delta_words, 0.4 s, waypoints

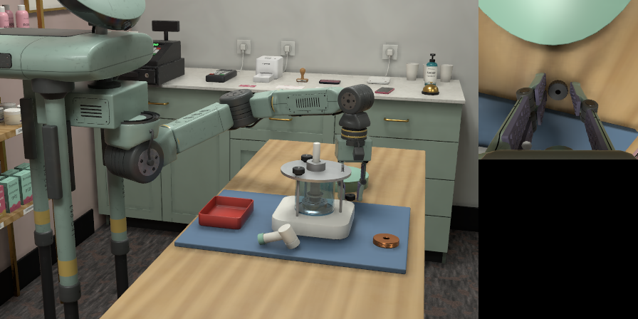R 288 545 1565, 0 100 0, 100 0 1, 33. Base. Camera 564, 0 28 96, 100 0 0

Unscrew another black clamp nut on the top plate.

R left 24 up 89 near 25 cw 22
